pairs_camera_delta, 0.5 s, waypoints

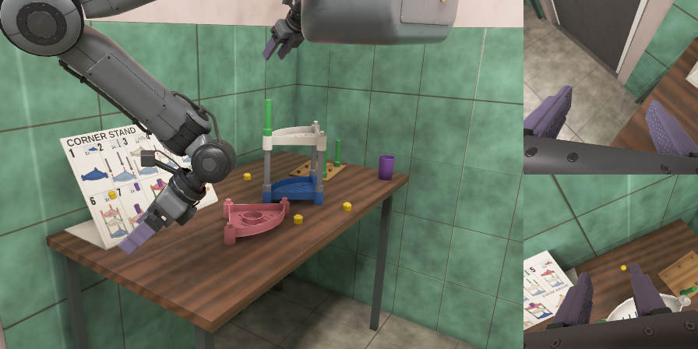R 38 -369 1335, -45 46 77, 80 -18 58, 48. L -234 110 823, -72 65 24, 4 -31 95, 94. Base. Camera 1245, 1 -95 -31

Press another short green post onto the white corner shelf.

R: position x=+57 y=+51 z=+183 rotation rx=+1.6 ry=+8.4 rz=+3.5 | base forward=+0 left=+0 turn_left=+0.0
